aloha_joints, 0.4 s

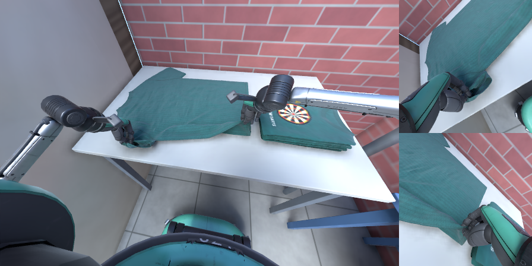R joints 100 44 -104 111 -124 65 -108, 516 -93 870, -9 0 -100, 99 10 -9, 0, tips 14 49 120, 21 58 126, 3 57 125, -13 51 122, -28 53 109. L joints -16 51 23 135 50 -88 22, 358 337 858, -23 0 -97, -97 0 23, 0, tips 13 -55 118, 23 -55 125, 4 -60 127, -12 -50 122, -28 -51 109. Torso joints 230. Base. Head 10 45. Camera 140 14 1272, 59 12 -80, 17 -98 -2
[-0.278, 0.884, 0.400, 2.362, 0.874, -1.536, 0.386, 0.00, 0.013, -0.055, 0.118, 0.023, -0.055, 0.125, 0.004, -0.060, 0.127, -0.012, -0.050, 0.122, -0.028, -0.051, 0.109, 1.738, 0.764, -1.811, 1.936, -2.170, 1.128, -1.885, 0.00, 0.014, 0.049, 0.120, 0.021, 0.058, 0.126, 0.003, 0.057, 0.125, -0.013, 0.051, 0.122, -0.028, 0.053, 0.109, 0.230, 0.000, 0.000, 0.000, 0.175, 0.784]

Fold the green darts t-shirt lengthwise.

[-0.277, 0.886, 0.402, 2.358, 0.881, -1.542, 0.384, 0.00, 0.020, -0.078, 0.102, 0.019, -0.031, 0.113, 0.005, -0.042, 0.118, -0.012, -0.050, 0.122, -0.027, -0.052, 0.109, 1.752, 0.784, -1.839, 2.028, -2.145, 1.198, -1.782, 0.00, 0.021, 0.080, 0.100, 0.019, 0.032, 0.114, 0.004, 0.045, 0.119, -0.013, 0.051, 0.122, -0.028, 0.053, 0.109, 0.229, 0.000, 0.000, 0.000, 0.175, 0.784]
